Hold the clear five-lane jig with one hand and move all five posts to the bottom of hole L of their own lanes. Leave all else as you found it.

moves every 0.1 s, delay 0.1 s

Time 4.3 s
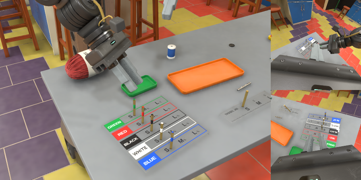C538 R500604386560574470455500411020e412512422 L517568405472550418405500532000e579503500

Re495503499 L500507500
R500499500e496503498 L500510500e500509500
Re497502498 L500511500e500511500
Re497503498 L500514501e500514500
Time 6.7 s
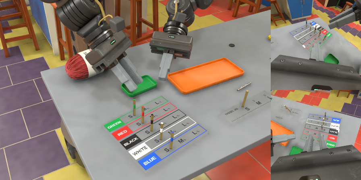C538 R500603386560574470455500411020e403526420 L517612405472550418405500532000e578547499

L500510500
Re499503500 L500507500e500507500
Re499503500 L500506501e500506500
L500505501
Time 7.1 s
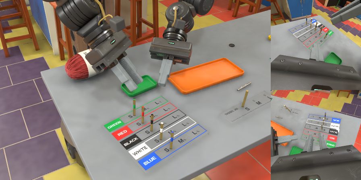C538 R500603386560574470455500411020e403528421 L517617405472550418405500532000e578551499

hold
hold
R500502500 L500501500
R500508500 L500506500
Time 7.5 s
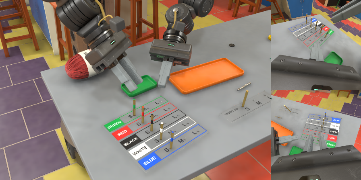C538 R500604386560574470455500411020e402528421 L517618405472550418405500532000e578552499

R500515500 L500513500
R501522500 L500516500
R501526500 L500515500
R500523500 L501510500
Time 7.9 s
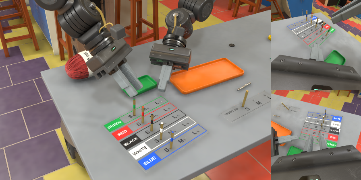C538 R501609386560574470455500411020e403532420 L517622405472550418405500532000e578555499

R500516500 L500506500
R500510500 L499504500
R500507501 L499504500
R500503500
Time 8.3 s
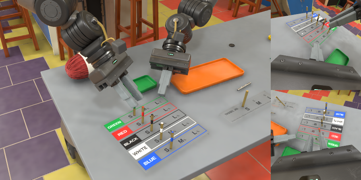C538 R501617386560574470455500411020e404537420 L517625404472550418405500532000e577558499

hold
hold
R500501500500500500480 L501505501
L501506501
hold
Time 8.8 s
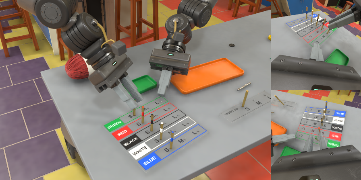C538 R501618386560574470455500411020e405538420 L517625404472549418405500532000e577558499

L501506501
hold
hold
hold
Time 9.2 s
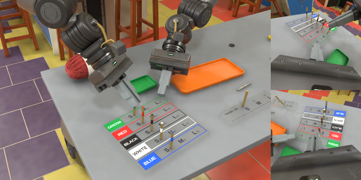C538 R501618387560574470455500411005e404538420 L517625405472549417405500532000e577559500

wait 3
R501501499
hold
hold
R501492499
R503483500
R509481506
R517486513
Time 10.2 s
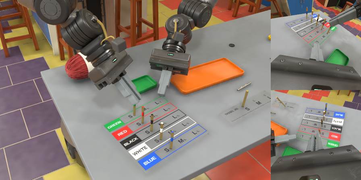C538 R501614387560574470455500411005e404535420 L517625405472549417405500532000e577559500

R529493520e525491501
R536498525
R534504525
R526508520
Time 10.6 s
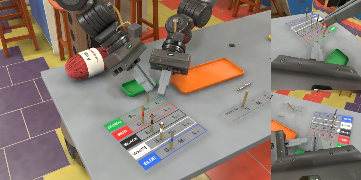C538 R511610394560574470455500411005e413532420 L517625405472549417405500532000e577559500

R513511510
R505511503
R501507499
R500503499
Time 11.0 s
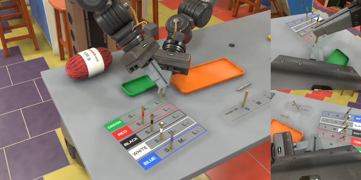C538 R519614400560574470455500411005e421535421 L517625405472549417405500532000e577559500

hold
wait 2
R500501499
R500502499
R500503499
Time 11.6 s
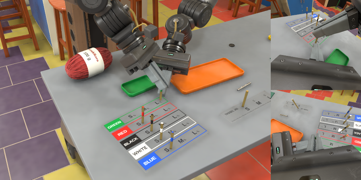C538 R518615400560574470455500411005e420535421 L517625405472549417405500532000e577559500

R500503499
R500504499
R501506499
R500507499
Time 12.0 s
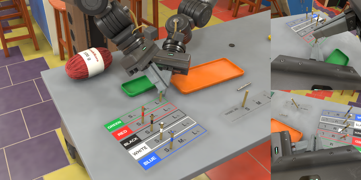C538 R519616400560574470455500411005e420536421 L517625405472549417405500532000e577559500

R500506499
R500504499
hold
hold
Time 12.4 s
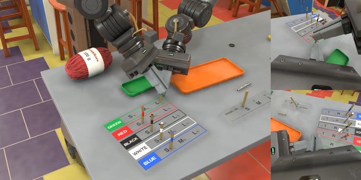C538 R518618400560574470455500411005e421538421 L517625405472549417405500532000e577559500

R500501499
hold
hold
hold
R500501499500500500515
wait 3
R501497500
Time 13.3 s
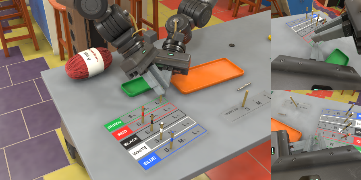C538 R518618400560574470455500411020e420538421 L517625405472549417405500532000e577559500

R501490500
R500483499
R498477496
R495477490
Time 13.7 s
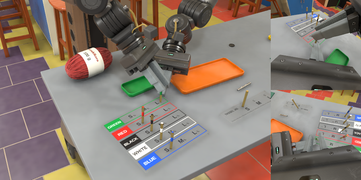C538 R518614400560574470455500411020e420535421 L517625405472549417405500532000e577559500

R488486480
R482495469
R478500462
R478503463
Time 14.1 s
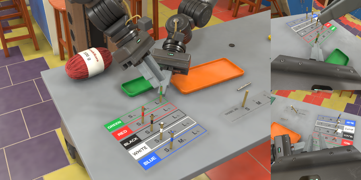C538 R514607392560574470455500411020e415532421 L517625405472549417405500532000e577559500

R483508471
R489515480
R495524490e502512499
R499526496
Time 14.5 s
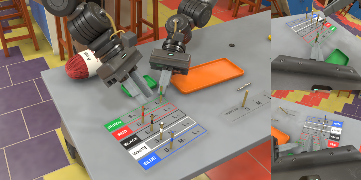C538 R506610380560574470455500411020e410535420 L517625405472549417405500532000e577559500

R500521500
R500513500
hold
R501502499
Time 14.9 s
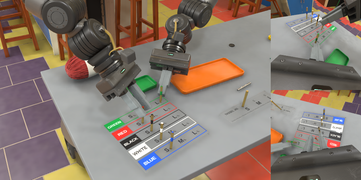C538 R506619379560574470455500411020e411540420 L517625405472549417405500532000e577559500

hold
hold
R500501500500500500480
hold
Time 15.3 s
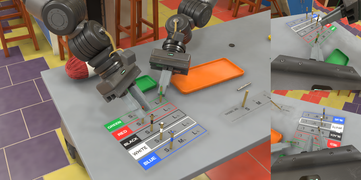C538 R506619379560574470455500411020e411540420 L517625405472549417405500532000e577559500

hold
hold
hold
hold
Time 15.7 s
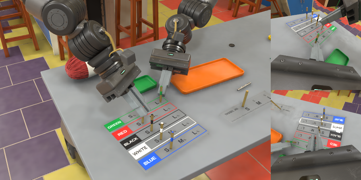C538 R506619380560574470455500411005e411540420 L517625405472549417405500532000e577559500

hold
hold
R501491499
R502482500
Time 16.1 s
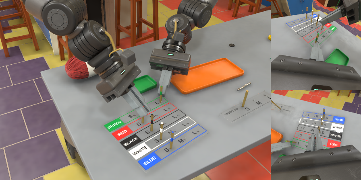C538 R506619380560574470455500411005e411540420 L517625405472549417405500532000e577559500

R509480506
R518487513
R529493521
R536499525
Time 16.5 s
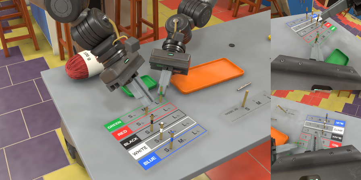C538 R509612382560574470455500411005e413536420 L517625405472549417405500532000e577559500

R534505524
R525509519
R513511510
R505511503
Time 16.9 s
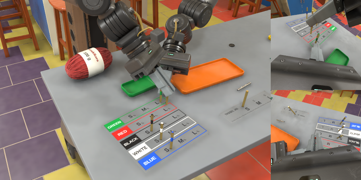C538 R523613392560574469455500411005e424537421 L517625405472549417405500532000e577559500

R501508499
R500503499
hold
hold
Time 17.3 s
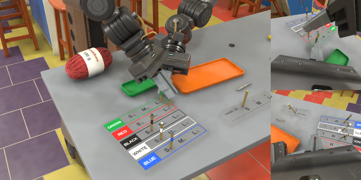C538 R524616393560574470455500411005e425539421 L517625405472549417405500532000e577559500

hold
hold
hold
hold
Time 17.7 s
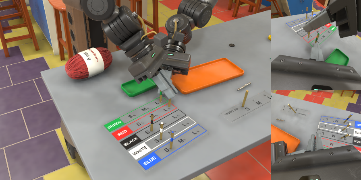C538 R524616393560574470455500411005e425539421 L517625405472549417405500532000e577559500

hold
R500501499
R500502499
R500504499
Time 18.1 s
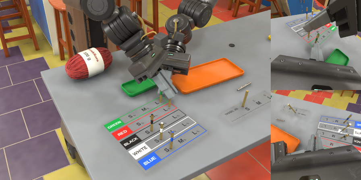C538 R524616393560574470455500411005e425539421 L517625405472549417405500532000e577559500

R501504499
R501505500
R500506500e503500500
R500508500
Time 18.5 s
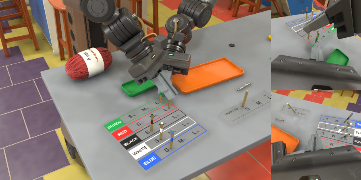C538 R524617393560574470455500411005e426540421 L517625405472549417405500532000e577559500

R500507499
hold
hold
hold
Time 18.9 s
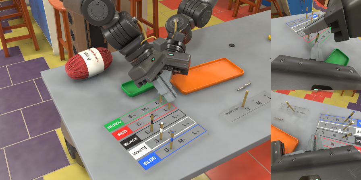C538 R524619393560574470455500411005e426540421 L517625405472549417405500532000e577559500

hold
hold
hold
R500502499500500501515
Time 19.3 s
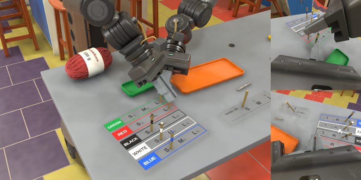C538 R524619393560574469455500411005e426540421 L517625405472549417405500532000e577559500

hold
hold
R501501500
R501499500
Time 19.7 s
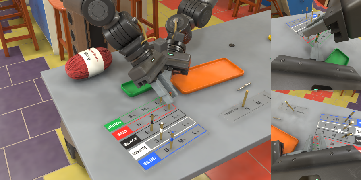C538 R524620393560574469455499411020e426540421 L517625405472549417405500532000e577559500

R501492500
R500483499
R499475497
R498471494
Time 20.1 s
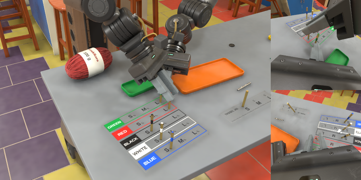C538 R524616393560574469455499411020e426538421 L517625405472549417405500532000e577559500

R492480486
R486490475
R479498465
R476501460
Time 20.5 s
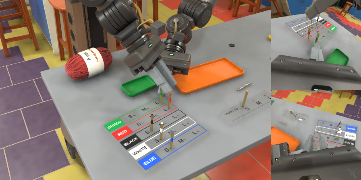C538 R520607388559574469455499411020e422533421 L517625405472549417405500532000e577559500

R479505466
R485510475
R492520486
R498527494
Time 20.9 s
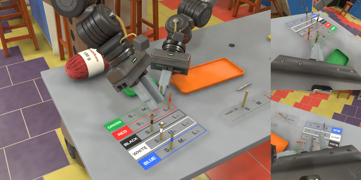C538 R512609374560574470455499411020e418535420 L517625405472549417405500532000e577559500

R501524498
R501516499
R500508500
hold
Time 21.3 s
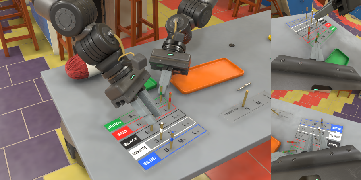C538 R511618372560574470455499411020e419542420 L517625405472549417405500532000e577559500

hold
hold
hold
hold
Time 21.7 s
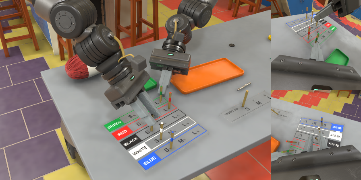C538 R511619373560574469455499411020e419542420 L517625405472549417405500532000e577559500

hold
R500500499501500500480
hold
hold
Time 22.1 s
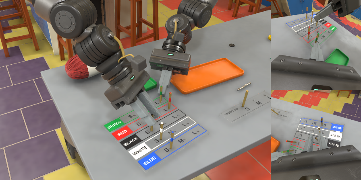C538 R511619373560574470455500411017e419542420 L517625405472549417405500532000e577559500

hold
hold
hold
hold
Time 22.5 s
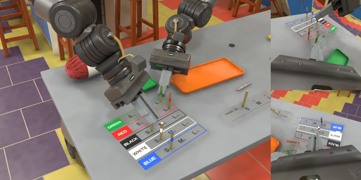C538 R511618372560574470455500411005e419542420 L517625405472549417405500532000e577559500

hold
hold
hold
R501492500
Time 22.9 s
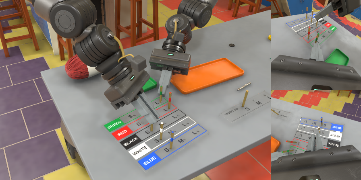C538 R511618373560574470455500411005e419542420 L517625405472549417405500532000e577559500

R502483501e498487500
R509481506e504485501
R517486512e510489502
R528494520e520495503
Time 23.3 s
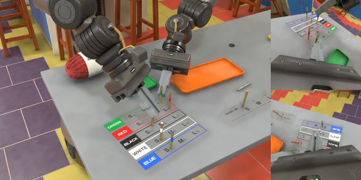C538 R512613374560574470455500411005e419538420 L517625405472549417405500532000e577559500

R536498525e526496505
R534505524
R526508519
R514510510
